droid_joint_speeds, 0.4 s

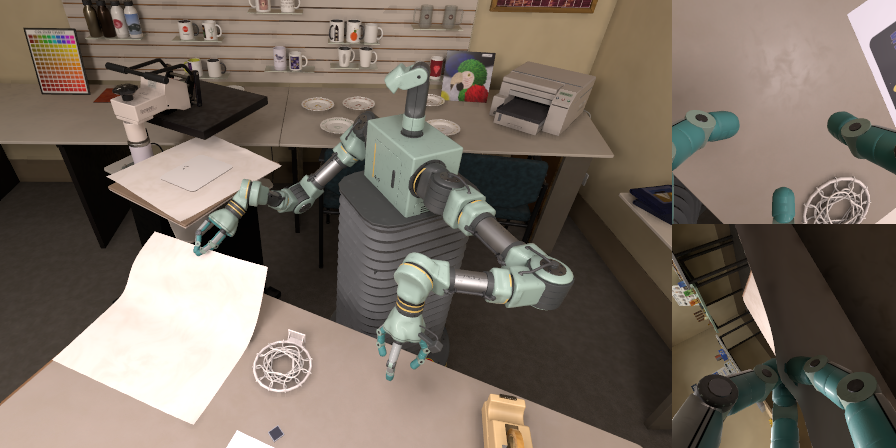R joints 40 10 -25 98 42 -83 -93, 692 -80 179, 81 30 -50, -57 63 -54, 0, tips 0 -6 148, 8 5 148, -4 4 149. L joints 98 94 -92 123 113 -109 -76, 354 515 199, 20 17 -96, 74 62 26, 70, tips 0 43 147, 38 -22 147, -37 -22 147. Torso joints 325. Base. Camera 737 978 1054, -34 -71 -61, -91 42 2

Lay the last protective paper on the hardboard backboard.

[0.61, -0.14, 0.05, -0.38, 0.36, -0.55, 0.14, 0.87, 0.000, 0.000, 0.000, 0.000, 0.000, 0.000, 0.000, 0.000, 0.000, 0.00, 0.00, 0.00, 0.00, 0.00, 0.00, 0.00, 0.51, 0.000, 0.000, 0.000, 0.000, 0.000, 0.000, 0.000, 0.000, 0.000, 0.000, 0.000, 0.000, 0.000]
